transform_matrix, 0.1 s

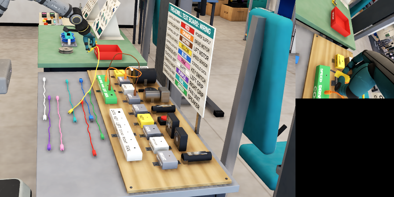R 568 136 997, 14 -12 -98, 62 78 0, 2, tips 16 28 91, 15 47 93, 5 38 52. Base. Camera 352 -1774 1542, 25 89 -38, 97 -24 7
matrix: -0.769 0.624 0.140 0.568 0.613 0.781 -0.116 0.136 -0.182 -0.003 -0.983 0.997; gripper: 0.002; thumb: 0.016 0.028 0.091; index: 0.015 0.047 0.093; middle: 0.005 0.038 0.052
base: 0.000 0.000 0.000

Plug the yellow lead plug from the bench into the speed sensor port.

matrix: -0.684 0.638 0.354 0.628 0.564 0.770 -0.298 0.082 -0.463 -0.004 -0.886 0.991; gripper: 0.000; thumb: 0.019 0.050 0.077; index: 0.020 0.027 0.077; middle: 0.005 0.037 0.052
